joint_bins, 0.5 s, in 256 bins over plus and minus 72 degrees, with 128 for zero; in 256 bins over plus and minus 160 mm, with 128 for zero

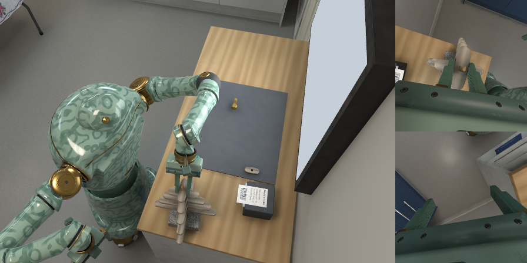R joints 78 97 -34 140 159 -130 100, 338 -367 121, 0 0 -100, 9 100 0, 110. L joints 135 16 -82 92 -96 88 -15, 515 -70 254, 17 -47 -87, -94 -34 0, 27. Torso joints 146. Base. Camera 770 -401 1239, -28 47 -84, 87 49 -1

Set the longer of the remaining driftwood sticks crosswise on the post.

128 128 128 128 128 128 128 255 128 128 128 128 128 128 128 92 128 128 128 128
